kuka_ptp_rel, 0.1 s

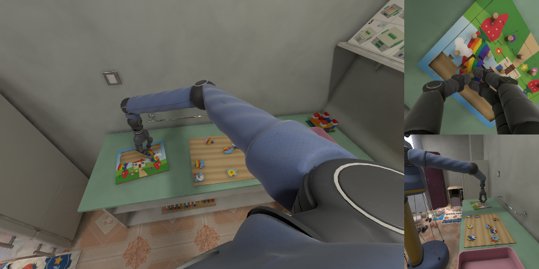R joints 77 15 -100 62 -72 -6 15, 905 -66 62, 1 -1 -100, -53 85 -1, 0, tips 0 -14 176, 15 11 179, -15 4 175. Torso joints 822. Base. Head -31 45. Camera 129 -46 900, 60 -36 -71, -51 -86 0

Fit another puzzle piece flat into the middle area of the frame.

PTP_REL {A1 -0.28, A2 0.01, A3 -0.07, A4 -0.11, A5 0.26, A6 -0.13, A7 -0.12}
GRIP(0.4)
